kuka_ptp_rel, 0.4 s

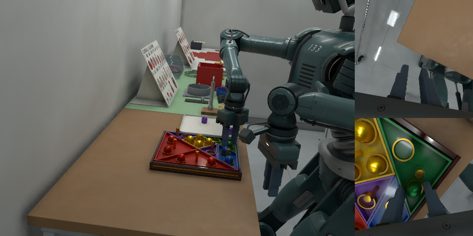R joints 93 23 -113 120 -99 70 -35, 318 -52 44, 0 0 -100, -72 -69 0, 33. L joints 105 108 -109 138 -96 91 -136, 244 395 121, 0 0 -100, 24 -97 0, 20. Torso joints 381. Base. Camera 401 1148 517, 8 -94 -32, -99 -11 8

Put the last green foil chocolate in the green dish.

R: PTP_REL {A1 4.60, A2 2.33, A3 2.46, A4 2.86, A5 5.24, A6 1.94, A7 -0.69}
L: PTP_REL {A1 0.00, A2 0.01, A3 0.00, A4 0.05, A5 -0.02, A6 0.01, A7 0.04}
